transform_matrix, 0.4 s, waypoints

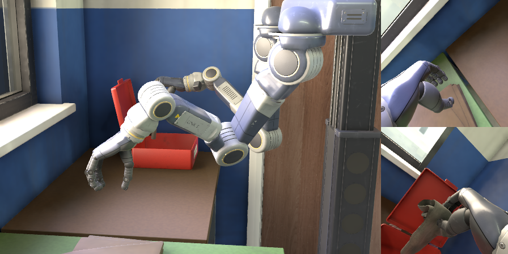R 493 -406 1021, 64 -3 -77, 77 -4 64, 11, tips 15 31 124, 21 58 126, 4 56 126, -14 52 123, -28 51 110. L 505 263 951, 0 0 -100, -99 15 0, 42, tips 15 -18 124, 21 -76 126, 4 -75 125, -12 -76 122, -28 -78 109. Base. Camera 271 1365 1362, 4 -97 -24, -100 -5 0
right matrix: 0.057 0.765 0.641 0.493 0.998 -0.045 -0.035 -0.406 0.002 0.642 -0.767 1.021; gripper: 0.011; thumb: 0.015 0.031 0.124; index: 0.021 0.058 0.126; middle: 0.004 0.056 0.126; ring: -0.014 0.052 0.123; little: -0.028 0.051 0.110
left matrix: -0.146 -0.989 0.000 0.505 -0.989 0.146 -0.001 0.263 0.001 0.000 -1.000 0.951; gripper: 0.042; thumb: 0.015 -0.018 0.124; index: 0.021 -0.076 0.126; middle: 0.004 -0.075 0.125; ring: -0.012 -0.076 0.122; little: -0.028 -0.078 0.109
base: 0.000 0.000 0.000

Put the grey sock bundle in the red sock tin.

right matrix: 0.054 0.776 0.629 0.478 0.999 -0.045 -0.030 -0.404 0.005 0.630 -0.777 0.922; gripper: 0.000; thumb: 0.016 0.046 0.120; index: 0.021 0.047 0.122; middle: 0.004 0.051 0.123; ring: -0.013 0.049 0.122
left matrix: -0.146 -0.989 0.000 0.505 -0.989 0.146 -0.003 0.263 0.003 0.000 -1.000 0.951; gripper: 0.043; index: 0.021 -0.076 0.125; middle: 0.004 -0.076 0.125
